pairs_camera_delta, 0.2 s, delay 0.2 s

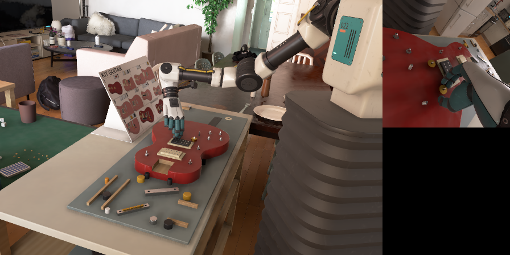R -60 22 1288, -10 91 40, 31 41 -86, 26, tips 14 26 124, 23 68 126, 6 65 124, -10 40 66, -22 39 60. Base. Camera 604, 9 -91 -40

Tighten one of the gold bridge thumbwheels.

position x=+2 y=+1 z=+0 rotation rx=+0.2 ry=+0.0 rz=-0.8 grip=-2 thumb thumb_x=+1 thumb_y=+3 thumb_z=+0 index index_x=+0 index_y=-3 index_z=+0 middle middle_x=+0 middle_y=+2 middle_z=+1 little little_x=+0 little_y=+0 little_z=+0 | base forward=+0 left=+0 turn_left=+0.0
